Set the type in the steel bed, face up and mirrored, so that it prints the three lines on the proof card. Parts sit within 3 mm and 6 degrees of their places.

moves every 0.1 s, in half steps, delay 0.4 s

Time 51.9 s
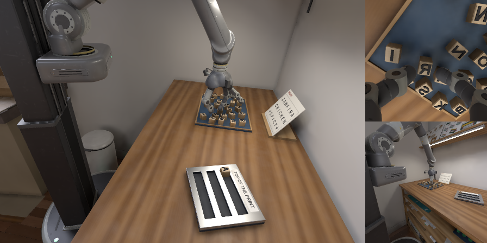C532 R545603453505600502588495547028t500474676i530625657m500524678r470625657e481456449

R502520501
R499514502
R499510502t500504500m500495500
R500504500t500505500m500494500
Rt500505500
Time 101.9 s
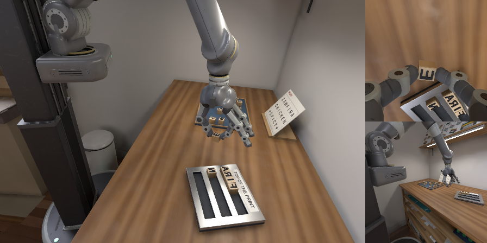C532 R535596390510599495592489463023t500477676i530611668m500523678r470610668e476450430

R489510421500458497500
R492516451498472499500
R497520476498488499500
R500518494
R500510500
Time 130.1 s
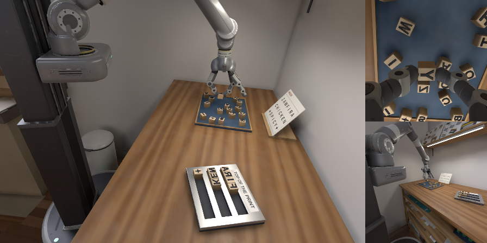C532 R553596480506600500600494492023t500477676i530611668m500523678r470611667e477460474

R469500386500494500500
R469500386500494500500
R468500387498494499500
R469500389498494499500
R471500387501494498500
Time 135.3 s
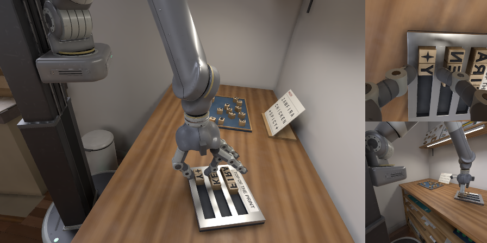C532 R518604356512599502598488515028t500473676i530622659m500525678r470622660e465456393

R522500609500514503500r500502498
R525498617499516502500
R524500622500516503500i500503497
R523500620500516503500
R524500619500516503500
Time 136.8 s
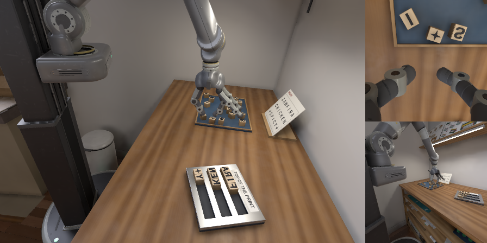C532 R534597436508600498597492478030t500473676i530622659m500526678r470623659e473447451

R524500619502516501500
R523500617500514500500
R523502610500514500500
R518510589502512501500e497538556
R513518564502508501500e500534540
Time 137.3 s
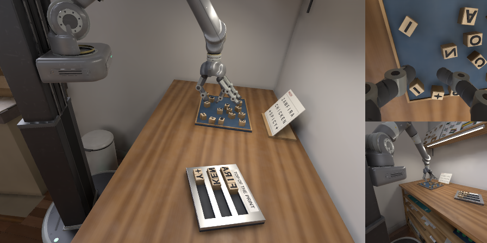C532 R541597469506600498592494462030t500473676i530622659m500526678r470623659e472453473

R507522535
R504522511
R502516501501500498500
R500510500
hold
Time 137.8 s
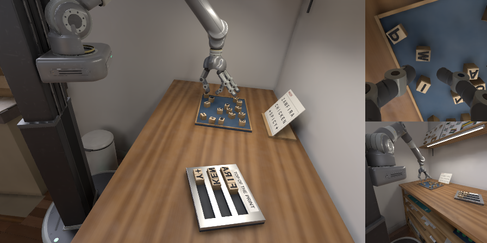C532 R546599496504600497587495451030t500473676i530622659m500526678r470623659e470464490

hold
hold
hold
R500510500
R500522500
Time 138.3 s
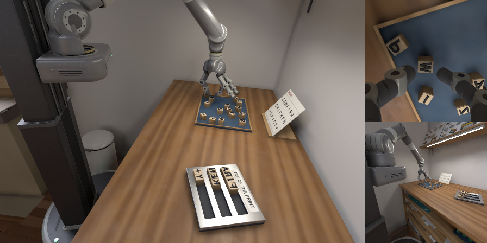C532 R547603498505600497587495451030t500473676i530622659m500526678r470623659e472466491

R501526498
R501522498
R500514500
R500508500t500504500i500502498m500495500r500502498
Rt500505500
Rm500494500
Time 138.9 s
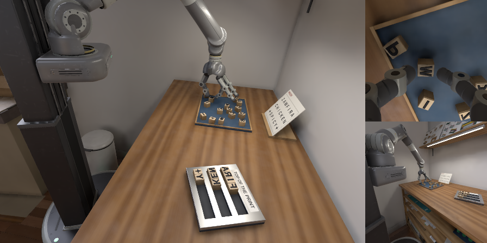C532 R547607498505600497587495451030t500473676i530622659m500526678r470623659e473469491

Rt500502500m500499500
Rt500502499i500502498m500495498r500501499
Ri500499500r500499501
R500498500t500503499i500498502m500493498r500497502
R500492500t500504499i500498501m500495499r500497502
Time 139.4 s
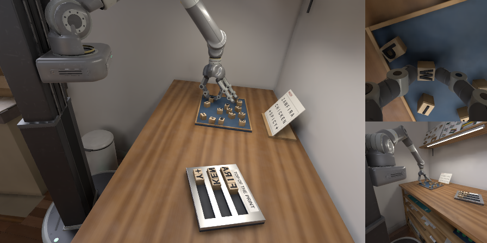C532 R547609498505600497587495451024t500476676i530621660m500522679r470622659e474470491

R500480500r500497502
R498462499i500500499r500494504
R500448497r500493505
R499450486
R499462467500496500500
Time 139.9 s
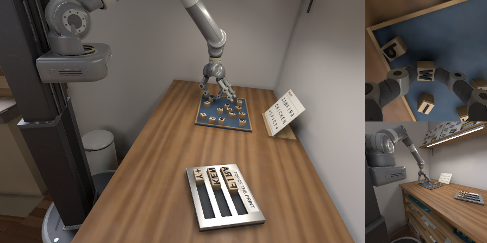C532 R547608498505600497587495451023t500476676i530616665m500521678r470618662e474470491

R498480438500492500500
R498494411499490502500
R498498392500488500500
R499500382498486499500
R497500378498486499500
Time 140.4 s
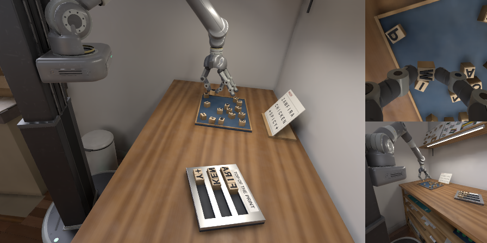C532 R547596493505600498588494453023t500476676i530611668m500522678r470611667e470462488

R497500381498486499500
R497498381498486499500
R497498381500486500500
R496500380500486500500
R497502381498486499500
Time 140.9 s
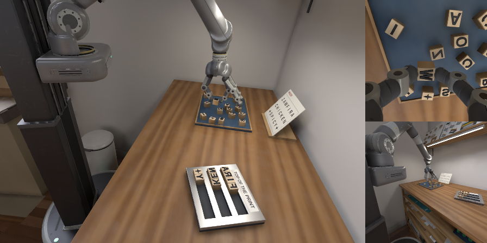C532 R546596461507600497593493464023t500476676i530611668m500522678r470611667e474455471

R498500380500486497500
R497498381500486497500
R497498378498486499500
R498500380498486499500e505508427
R497500381500486497500e502512425
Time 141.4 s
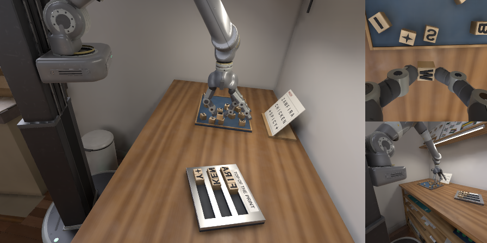C532 R545596428508600498597492478023t500476676i530611668m500522678r470611667e478452450

R496500383500486497500e497514424
R496500380500486497500e497518424
R497498381500484497500
R496500380498486499500
R497500381498486499500
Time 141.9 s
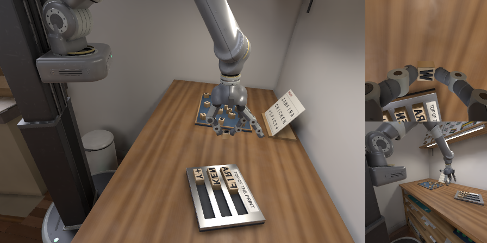C532 R545596394510599499599490492023t500476676i530611668m500522678r470611667e479453428

R499500382500486497500
R496502388500488497500
R496508410501490498500
R498512435500492500500
R500518466498496499500
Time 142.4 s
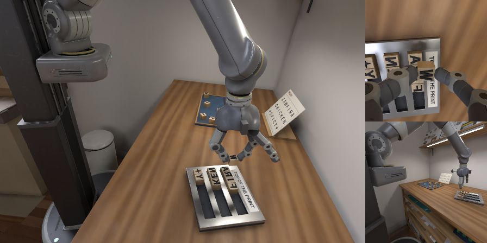C532 R544596361511599500599489507023t500476676i530611668m500522678r470611667e478460407

R502520489
R500514497498500499500
R500506500
hold
hold
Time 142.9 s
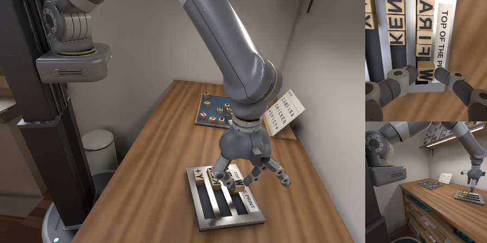C532 R543599342512599502598488514023t500476676i530611668m500522678r470611667e476469392

hold
R498508499
R498518499500498500500
R500522500
R499518502
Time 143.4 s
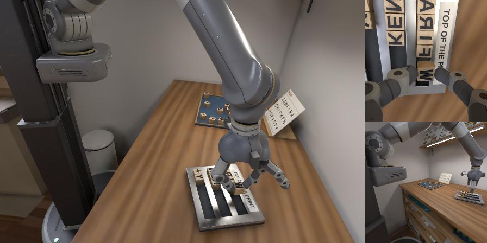C532 R543601342512599502598487514023t500476676i530611668m500522678r470611667e477470392

R499512502
R499508502
R499506502
R497506503
R500506503499500507500
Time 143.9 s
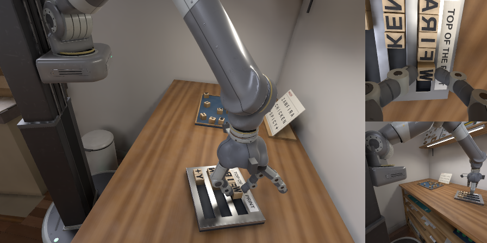C532 R543605342512599502598488515023t500476676i530611668m500522678r470611667e478473391

R503508503498500511500
hold
hold
hold
hold
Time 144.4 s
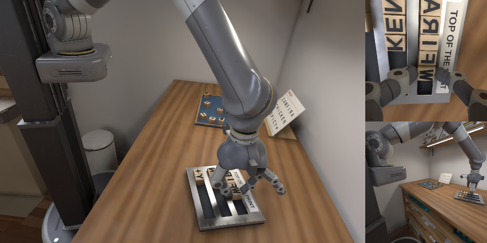C532 R543607343509600501598491515023t500476676i530611668m500522678r470611667e479474391

Rt500502499i500504497
Rt500501500i500502499m500498500
Rt500499500i500501500m500501500
Rt500498500m500502500
Rt500497500m500503500
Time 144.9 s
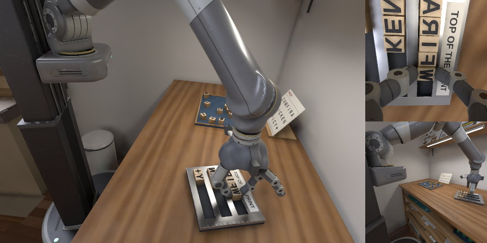C532 R543608343507600501599493515023t500476676i530611668m500522679r470611667e481476392

hold
Rt500499500i500501499r500501499
Ri500507494r500507495
Ri500511492m500500499r500510493
R500492500m500499499r500510492
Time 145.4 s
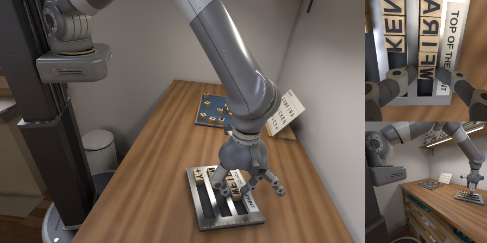C532 R543608343507600501599493515027t500474676i530611668m500524679r470611667e481476392

R500482500i500508494r500507494
R499468502i500505496r500503497
R499458504500502500500t500499500i500505495m500501500r500505496
R503460515502508501500i500505496
R507468532502516501500i500504496
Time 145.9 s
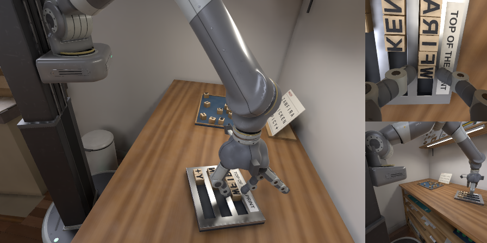C532 R543606343507600501599493515028t500473676i530618663m500525678r470621660e480475392

R512482566499532502500
R515494595499548502500i500505496
R518500616500558500500
R520500623500562500500
R519498625502562501500i500501499
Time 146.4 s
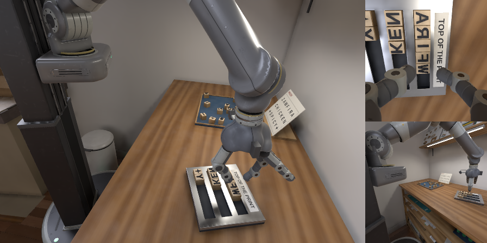C532 R544597348507600501600493505030t500473676i530621660m500525678r470624657e479469397

R519500628502562501500
R520500626500564503500e517500615
R520500626500564503500e513508617
R520500626500562500500e505512610
R519500625500564500500
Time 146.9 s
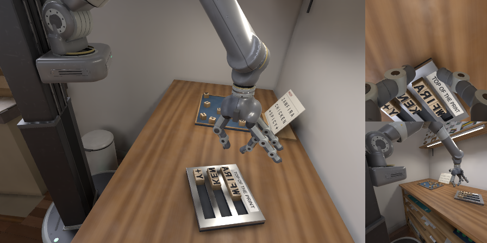C532 R549597381506600497586493450030t500472676i530625656m500525678r470625657e484462422

R520500623500564500500
R522502625502562501500
R520502626502562501500
R520500626500564500500
R519500625500564500500
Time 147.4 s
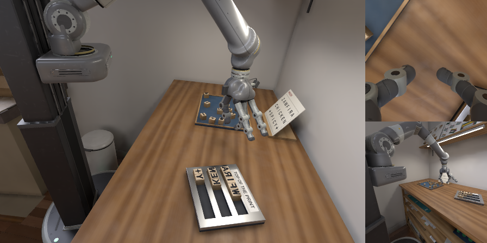C532 R554597416503600494541494409030t500472676i530625657m500526678r470625657e486463453

R519500625501564498500
R520502621501562498500
R520504615500558500500
R515510595502548501500
R510518567501534498500
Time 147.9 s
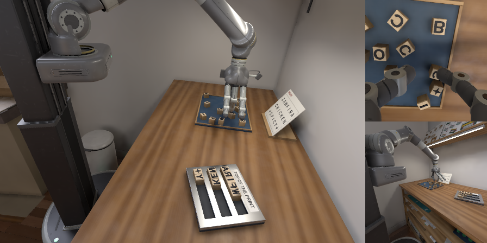C532 R560597452499600494480494402030t500472676i530625657m500526678r470625657e483472480

R507522535501520498500
R502522513
R502518501
R501510498
hold
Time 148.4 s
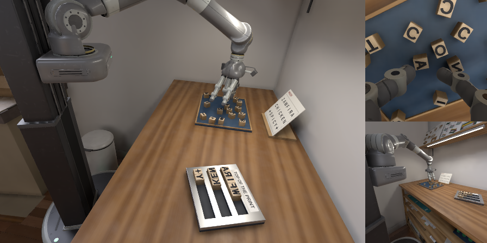C532 R564600478497600495439494421030t500472676i530625657m500525678r470625657e480484495

hold
hold
R500510500
R500520500
R500524500
R500522500
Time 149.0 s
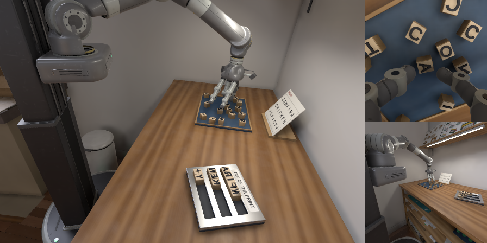C532 R564603478497600496438495422030t500472676i530625657m500526678r470625657e481487495

R500516500
R500508500t500505500m500496500
R498504499m500495500
Rt500505500m500495500
Rt500501500m500499500
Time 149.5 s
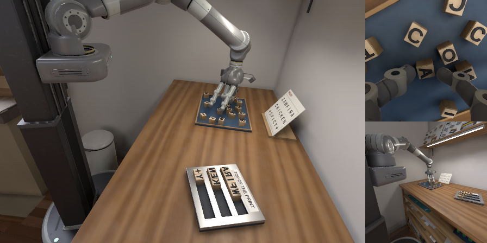C532 R564608478497600496438495422030t500472676i530625657m500526678r470625657e482490495

Rt500503499i500497503m500495498r500498502
R500500500i500494505r500495504
R500498500t500504498i500494505m500494498r500494505
R500490500t500504499i500495504r500495504
R500480500i500494504r500494505
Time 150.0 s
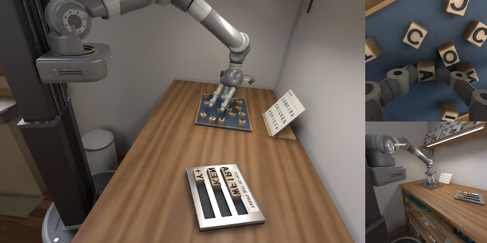C532 R564609478497600496438495422024t500476676i530625657m500523679r470625657e482491495

R500462500i500494504r500494505
R500448497i500494504
R498450487500494500500i500496503r500499501
R495462469499486502500r500502499
R493480438499474502500
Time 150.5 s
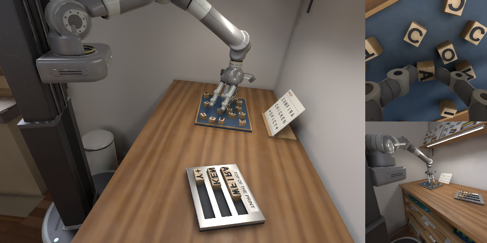C532 R564606478497600496438495422023t500476676i530616664m500522678r470617664e481489495

R489492411499460502500
R485498392499452502500
R483500382499448502500e514464444
R482500381500448500500e516466439
R483500382498448499500e515466431
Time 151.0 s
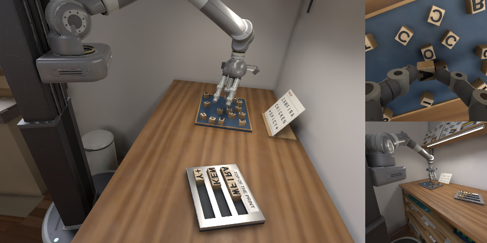C532 R563596468497600495451494413023t500476676i530611668m500522678r470614666e480480492

R483500382497446500500
R482498381497446500500
R482498381497446500500
R482500381498446499500
R483500382498448499500
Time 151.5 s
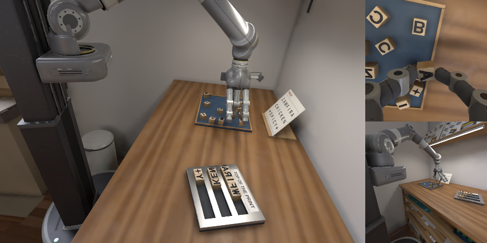C532 R558596435501600493500493400023t500476676i530611668m500522678r470614666e484470475

R482498381498448499500
R483498382498446499500
R483500379498446499500
R483500379498448499500
R482498381498448499500
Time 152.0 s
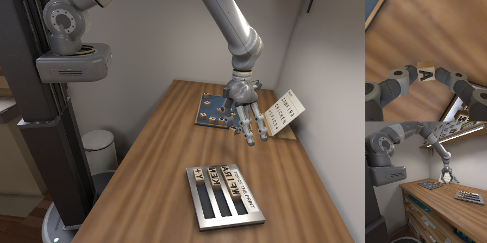C532 R554596402505600493550491414023t500476676i530611668m500522678r470614666e487463450

R483498382500446497500
R483500382500446497500
R482502381500448497500
R483502388500452497500
R488506410500460497500
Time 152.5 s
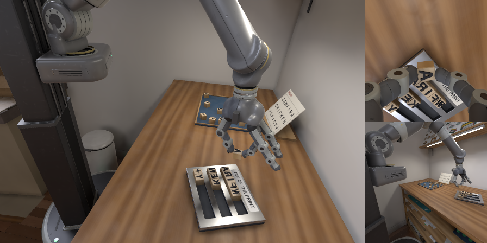C532 R549596369509599495586490450023t500476676i530611668m500522678r470614666e484462421

R491512437500470500500
R495518466500484500500
R498520487
R500514497498500499500
R500508500
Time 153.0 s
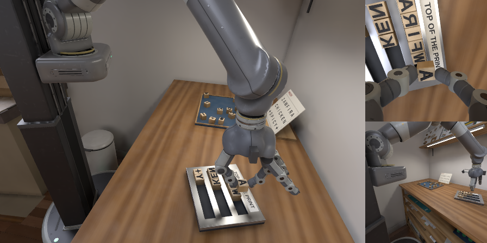C532 R545597340512599501599488493023t500476676i530611668m500522678r470614666e478469395

hold
hold
hold
R499508502
R497518503
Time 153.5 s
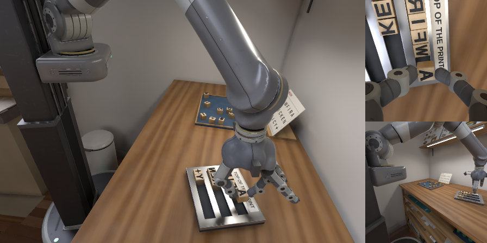C532 R544601336512599501599488498023t500476676i530611668m500522678r470614666e478473390

R497522503
R500518503
R499512502
R499508502
R499506502
R499506502
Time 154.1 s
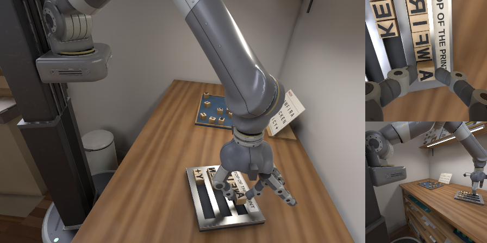C532 R544604337512599501599488497023t500476676i530611668m500522678r470614666e478475390

R500508503500498506500
R503508503499498510500
R503504503498500509500
hold
hold
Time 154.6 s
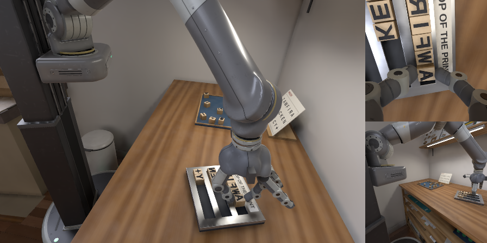C532 R544607337512599501599488497023t500476676i530611668m500522678r470614666e479476389

hold
Rt500503499m500496499
Rt500501500m500499500r500501499
Rt500499500m500501500r500501500
Rt500498500m500502500
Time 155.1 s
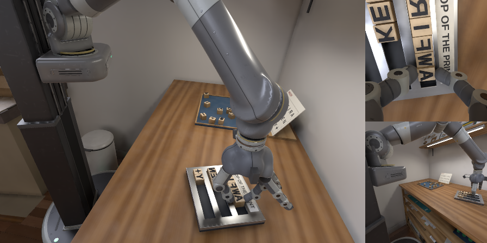C532 R544607338507600500600493498023t500476676i530611668m500522678r470614666e482479391

Rt500497500r500501499
R500500500t500498500
Rt500498500i500502499r500502499
R500492500i500505496r500504497
R500484500i500509493r500506495
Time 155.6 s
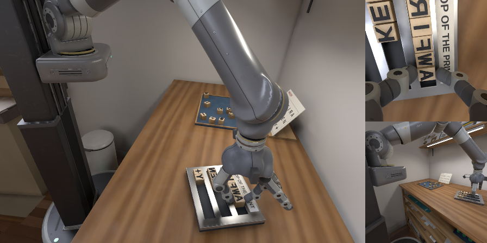C532 R544608338507600500600493498026t500475676i530611668m500524678r470613666e482479391

R500468500i500510492r500507494
R500456503500498500500t500498500i500508493m500502500r500506494e494474516
R501458514500492500500i500505496r500505496
R501470533500482500500i500503497
R504482559500464500500
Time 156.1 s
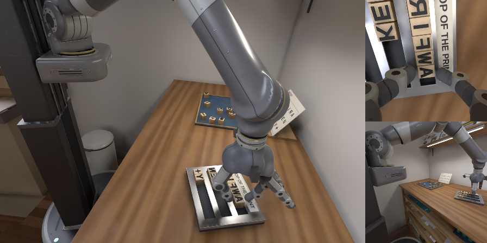C532 R544606337507600500600493498029t500473676i530615665m500525678r470617663e481478391

R506494587500448500500i500501499
R509500609499438502500
R510500617500432503500
R508498618502428501500r500501499
R508498616500430500500
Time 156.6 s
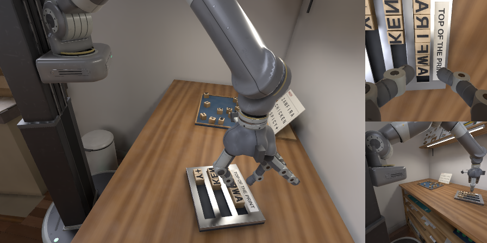C532 R544597345507600501599493514032t500471676i530624657m500526678r470625657e479469396

R508500618499430502500
R510500620500430503500
R508500618502430501500r500502498
R508500618500430500500
R508500618500432500500
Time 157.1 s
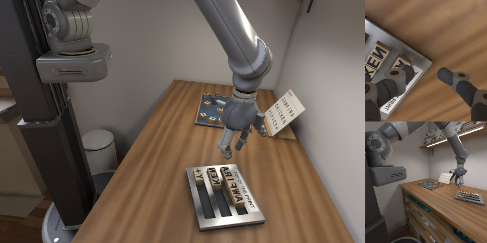C532 R547597377505600504570493571033t500471676i530624657m500526678r470623658e477461405

R510500620502432501500
R508500618502430501500
R508500618500430500500
R508500618500430500500
R510500620500430500500
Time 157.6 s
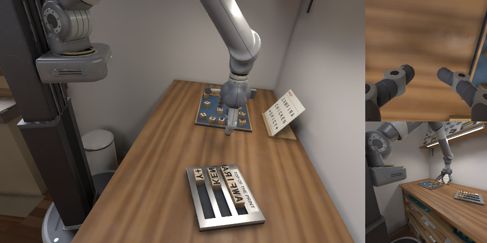C532 R549597410501600505508495600033t500471676i530624657m500527678r470623659e479458414

R510500617500432500500
R508502610500436500500e520516547
R505510589501448498500e518518540
R505516565501462498500
R502522534500480500500
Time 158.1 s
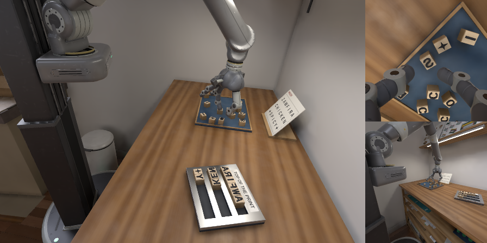C532 R552597444497600504442495581033t500471676i530624657m500527678r470623659e484460425

R502522513500492500500
R500518503
R500510500
hold
hold
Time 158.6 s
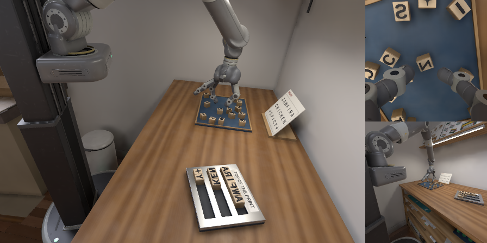C532 R553600465495600502413495549033t500471676i530624657m500527678r470623659e488465435

hold
R500510500
R498522499
R498526499
R501522498
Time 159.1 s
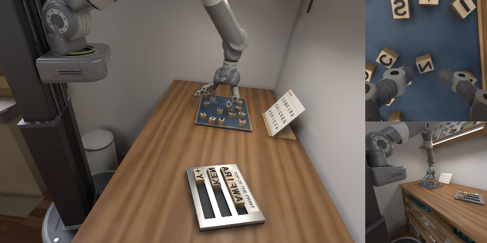C532 R553603466495600502413495548033t500471676i530624657m500527678r470623659e490467435

R501514498
R500508500t500506500m500495500r500502498
Rm500494500
Rt500506500
R500500500t500503499m500498499
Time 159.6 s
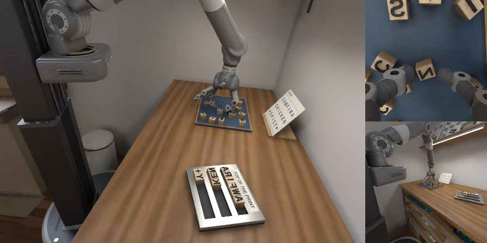C532 R553608465495600502413495548033t500471676i530624657m500527678r470623659e491470435

Rt500504498i500498502m500495498r500501499
Ri500496504r500498501
R500498500i500494505m500494498r500497502
R500490500t500503499i500493506r500498502
R500480500i500492506
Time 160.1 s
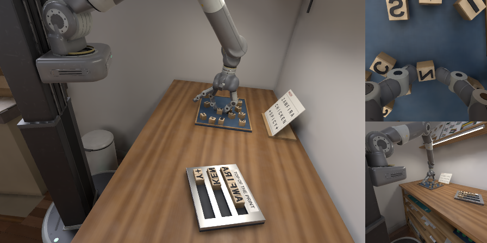C532 R553609465495600502413495548024t500476676i530624657m500523678r470622659e492471435

R500464500i500493505r500502498
R500448497500502500500i500494504r500501499
R497450485500510500500
R496462468502518501500
R497480436502536501500
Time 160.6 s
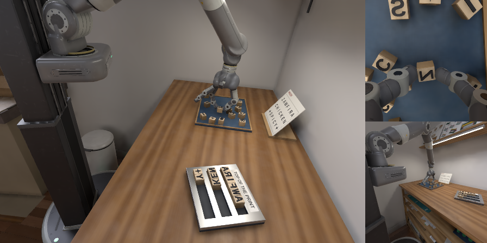C532 R553606465495600502413495548023t500476676i530616664m500522678r470616664e491469435

R496492407502552501500
R493500386502562501500
R493500377502568501500
R491500373500570503500
R492500374502570501500
